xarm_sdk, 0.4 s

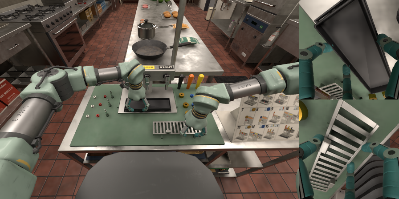R 386 -195 840, 0 0 -100, -100 -1 0, 68, tips 0 -60 146, 27 20 145, -27 20 145. L 535 64 848, 0 -1 -100, 100 1 0, 80, tips 0 65 146, 31 -26 146, -31 -25 145. Base. Head 0 48. Camera 106 -1 1383, 67 0 -75, 0 -100 0
right.set_servo_cartesian([385.6, -195.5, 840.0, -179.8, 0.1, -89.7])
right.set_gripper_position(409)
right.move_thumb(0.0, -59.9, 146.4)
right.move_index(27.1, 19.7, 144.9)
right.move_middle(-26.7, 19.7, 145.0)
left.set_servo_cartesian([535.4, 63.9, 848.3, -179.8, 0.4, 90.6])
left.set_gripper_position(481)
left.move_thumb(0.0, 64.5, 145.9)
left.move_index(31.2, -25.5, 145.8)
left.move_middle(-30.6, -25.3, 145.4)
base.move(0.0, 0.0, 0.0)
head.move(0.1, 47.9)

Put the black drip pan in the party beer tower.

right.set_servo_cartesian([385.7, -195.6, 840.1, -179.8, 0.0, -89.7])
right.set_gripper_position(317)
right.move_thumb(0.0, -32.3, 144.3)
right.move_index(25.1, 2.1, 141.0)
right.move_middle(-25.7, 1.7, 142.0)
left.set_servo_cartesian([536.1, 64.6, 845.4, -179.9, 0.4, 90.7])
left.set_gripper_position(392)
left.move_thumb(0.0, 38.6, 144.8)
left.move_index(21.0, -8.3, 140.8)
left.move_middle(-22.3, -8.2, 141.2)
base.move(0.0, -0.1, 0.0)
